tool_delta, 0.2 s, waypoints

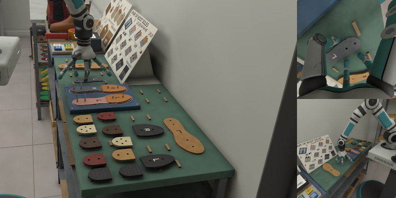R -251 617 1524, 0 100 -1, -37 0 93, 68, tips 0 -42 146, 113 -37 129, 25 34 146, -24 33 146, -113 -37 129. Base. Camera 641, 3 42 91, 100 -8 0

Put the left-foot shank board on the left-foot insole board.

R499499507500500500501t500500500i500500500m500500500r500500500l501500500 B500500500
